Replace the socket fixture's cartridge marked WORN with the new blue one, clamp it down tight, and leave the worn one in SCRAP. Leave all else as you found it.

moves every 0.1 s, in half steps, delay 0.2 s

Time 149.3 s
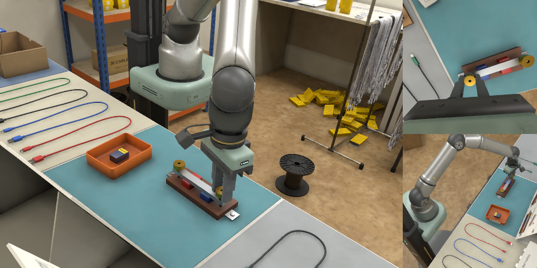C531 R516624391500600501458500591025e519521470

R500500500500602500500e534516506
R500500500500602500500
R500500500500602500500
R500500500500602500500
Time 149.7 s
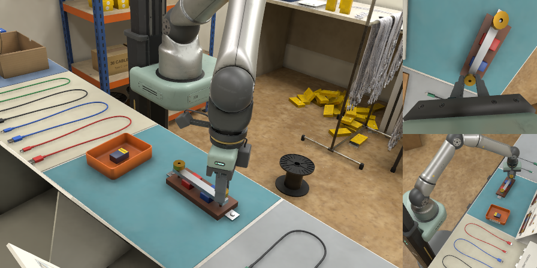C531 R516624391501600500535500593025e525524471

R500500500500602500500e532520506
R500500500500602500500
R500500500500602500500
R500500500500602500500
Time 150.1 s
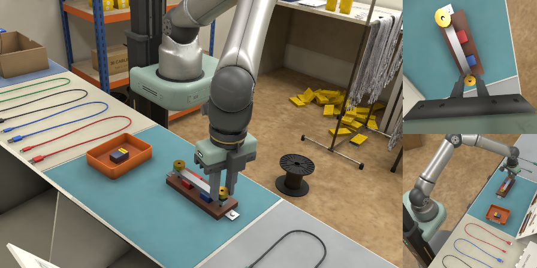C531 R516624391500600500592500540025e532527472

R500500500500602500500e528526503
R500500500500602500500
R500500500500602500500
R500500500500602500500e524524502
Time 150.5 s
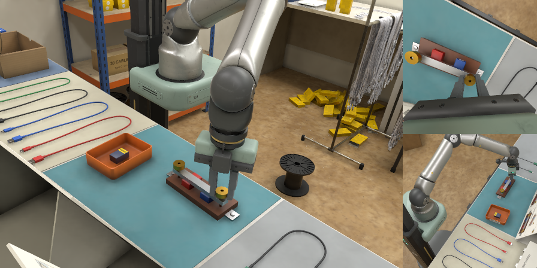C531 R516624391500600499593500463025e538532473

R500500500500602500500
R500500500500602500500
R500500500500602500500e518526500
R500500500500602500500
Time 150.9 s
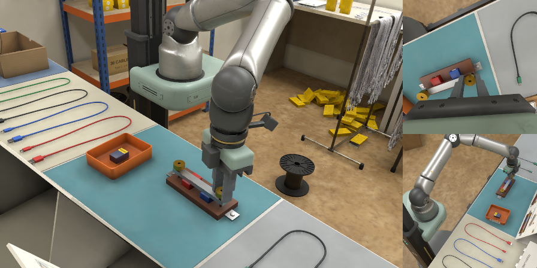C531 R516624391500600500539500408025e543537473

R500500500500602500500
R500500500500602500500e516528500
R500500500500602500500
R500500500500602500500
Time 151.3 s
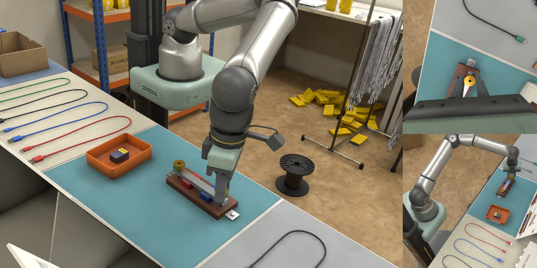C531 R516624391500600500462500408025e546542473

R500500500500602500500e512524501
R500500500500602500500
R500500500500600500500
R500500500500586500500e508518500
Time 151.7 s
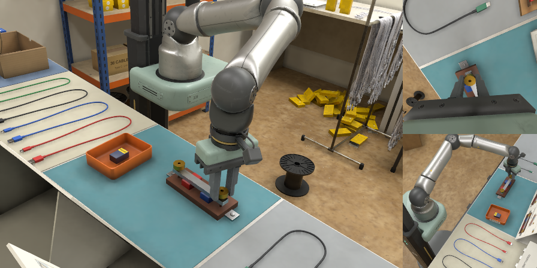C531 R516624391499600500407500462025e550548473

R500500500500566500500
R500500500500536500500
hold
R500500500500502500500
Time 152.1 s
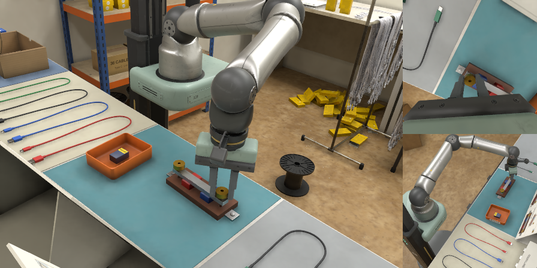C531 R516624391500600500402500520025e551551473

hold
hold
R500500500500486500511
R500500500500468500500
R500500500500438500500e498492501
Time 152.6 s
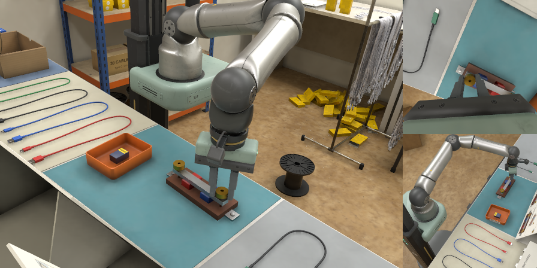C531 R516624391500600500402500522025e551552473

R500500500500410500500
R500502500500400500500
R498500500500398500500e491480502
R500500500500398500500
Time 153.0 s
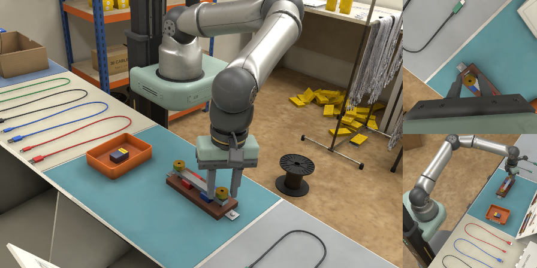C531 R516624391500600500403500476036e550549473

R502500500500398500500
R500498500500396500500e487476501
R500498500500396500500
R500500500500398500500e486480499
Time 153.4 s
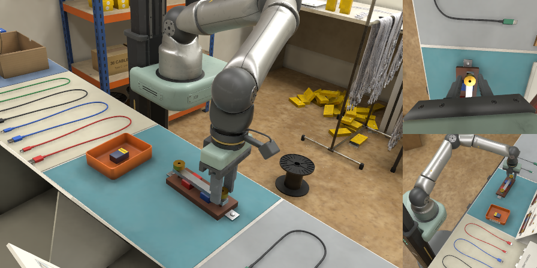C531 R516624391499600500449500414036e547544473

R500500502500398500500
R500500500500398500500
R500498500500398500500e482478498
R500500500500398500500
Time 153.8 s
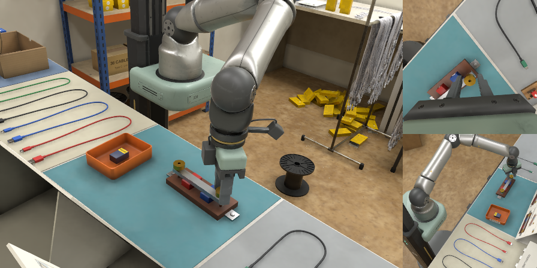C531 R516624391500600499526500403036e544539473

R500500500500398500500
R498500500500398500500e478478497
R500500500500398500500
R502500500500396500500
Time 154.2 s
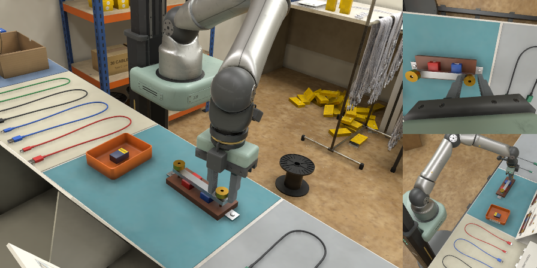C531 R516624391500600499587499451036e539533473

R498498500500396500500
R500500500500398502500e478484497
R500500500500398500500
R500500500500398500500
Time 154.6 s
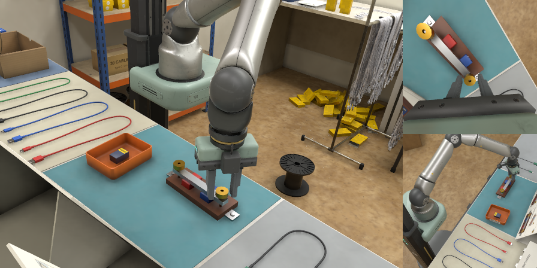C531 R516624391501600500596499529036e533528472

R500500500500398500500e474484496
R502500500500398500500
R500500500500398500500
R498498500500398500500e474488498
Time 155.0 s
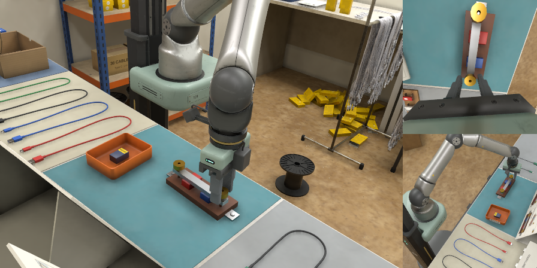C531 R516624391501600500547500588036e527525471

R502498500500398500500
R502500500500398500500
R498500500500400500500
R500500500500416500500
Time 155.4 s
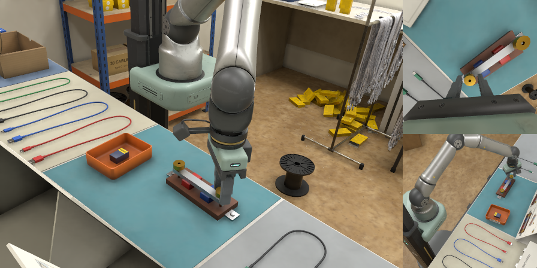C531 R516624391500600501469499595036e521522470

R500500500500436500500e486494499
R500500500500464500500
hold
hold
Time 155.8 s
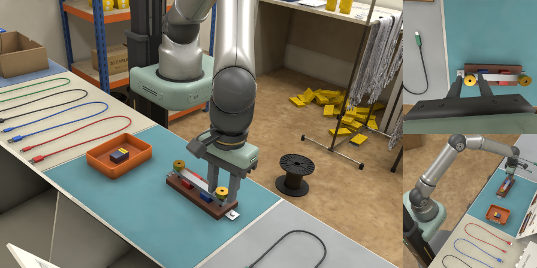C531 R516624391499600501418499557036e515520469

hold
hold
R500500500500512500464
R500500500500532500500
R500500500500562500500
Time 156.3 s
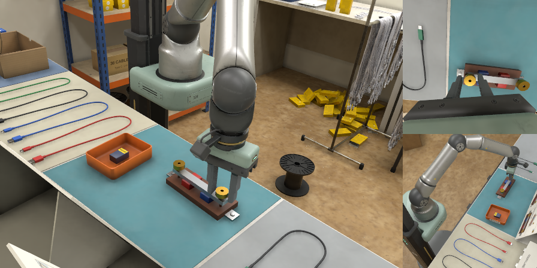C531 R516624391500600501416499555036e515520469

R500500500500588500500
R500500500498600500500e533510508
R500500500498602500500
R500500500500602500500
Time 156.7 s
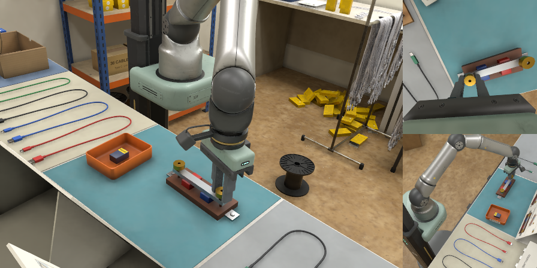C531 R516624391500600501456499590025e518521470

R500500500500602500500
R500500500500602500500e534516506
R500500500500602500500
R500500500500602500500
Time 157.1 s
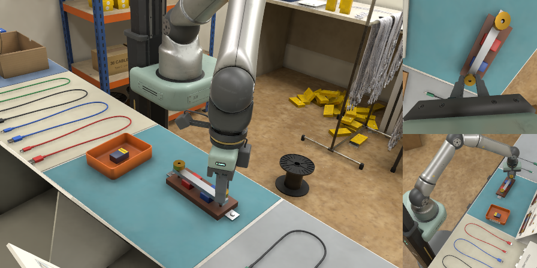C531 R516624391501600500533500594025e525524471

R500500500500602500500
R500500500500602500500e532522504
R500500500500602500500
R500500500500602500500
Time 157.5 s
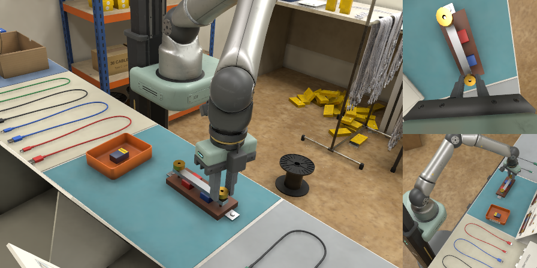C531 R516624391500600499591500542025e532527472

R500500500500602500500
R500500500500602500500e526526502
R500500500500602500500
R500500500500602500500
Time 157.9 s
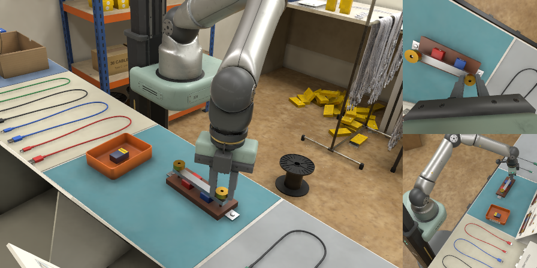C531 R516624391500600499594500465025e538532473

R500500500500602500500e522526501
R500500500500602500500
R500500500500602500500
R500500500500602500500e516526500
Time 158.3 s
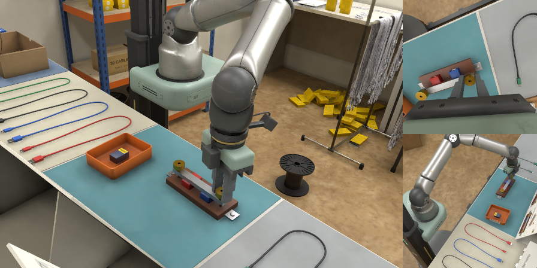C531 R516624391499600500541500409025e543537473

R500500500500602500500
R500500500500602500500e515526499
R500500500500604500500
R500500500500602500500
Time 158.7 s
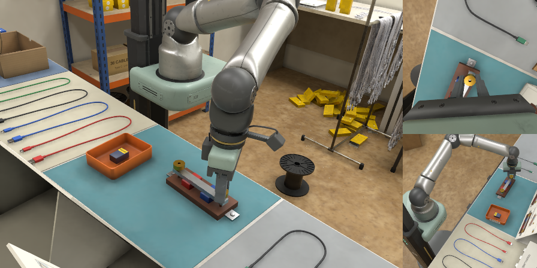C531 R516624391499600500464500407025e547543473

R500500500500602500500e512524501
R500500500500602500500
R500500500500600500500
R500500500500584500500e509520498
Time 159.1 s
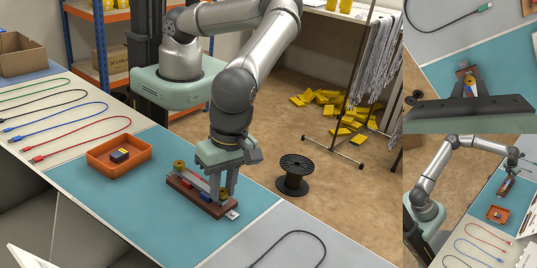C531 R516624391500600500408500460025e549548473

R500500500500566500500
R500500500500536500500
R500500500500510500500
R500500500500502500500
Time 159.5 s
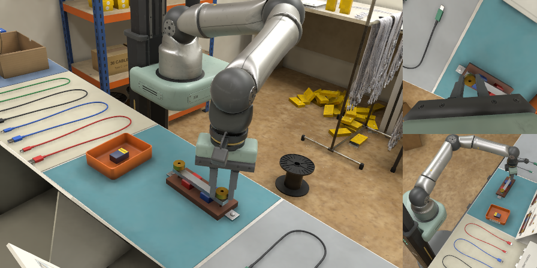C531 R516624391500600500402500517025e551552473

hold
R500500500500498500511
R500500500500486500500
R500500500500470500500
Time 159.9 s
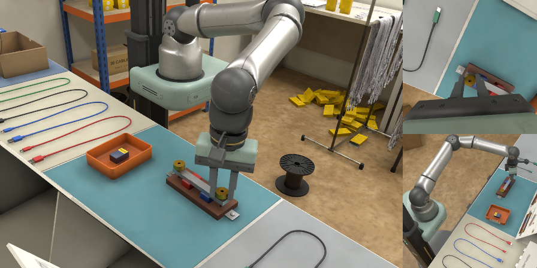C531 R516624391500600500402500519025e551552473

R500500500500440500500e496490501
R500500500500410500500
R500500500500400500500e493482502
R500500500500398500500
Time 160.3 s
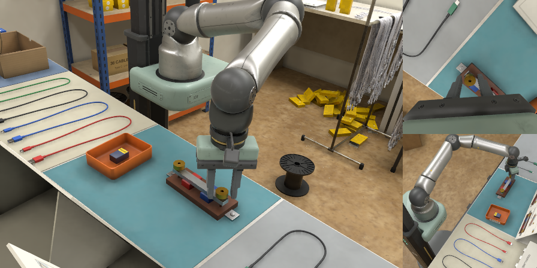C531 R516624391500600500401500484036e551550473

R500500500500398500500
R498500500500398500500e489480502
R500500500500398500500
R502500500500398500500
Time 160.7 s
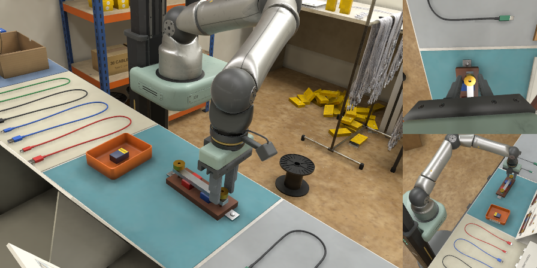C531 R516624391500600500442500418036e548545473

R500498500500398500500e487478501
R500500500500398500500
R500500500500398500500
R500498500500398500500e482478498
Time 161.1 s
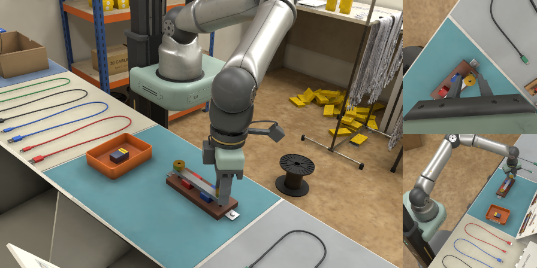C531 R516624391500600500518500402036e545541473

R500500500500398500500
R500500500500398500500
R498500500500398500500e478478497
R500500500500398500500
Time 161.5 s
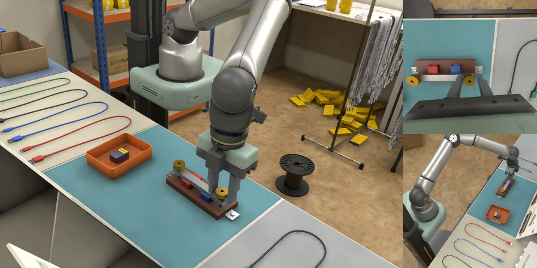C531 R516624391500600499582500443036e541535473

R502500500500398500500
R498498500500398500500e476480496
R500500500500398500500
R500500500500398500500
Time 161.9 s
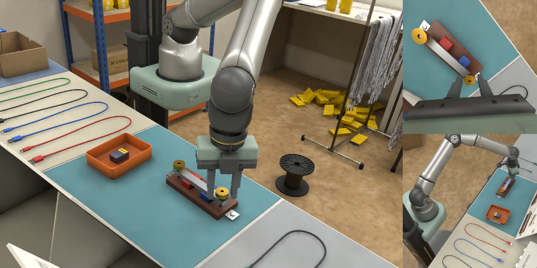C531 R516624391501600500598499519036e535530472

R500500502500400500500
R500500500500400500500e478486499
R500500500500398500500
R500500500500398500500
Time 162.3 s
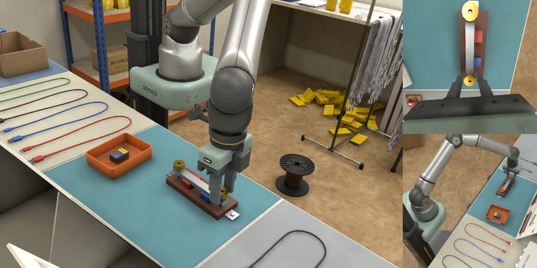C531 R516624391501600500556499583036e529526471

R500498500500398500500
R500498500500398500500e474488498
R500500500498398500500
R500500500498402500500
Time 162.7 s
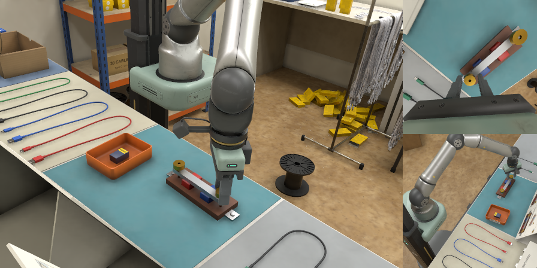C531 R516624391500600501480499598036e523523470

R500500500500416500500
R500500500500436500500
R500500500500464500500
hold
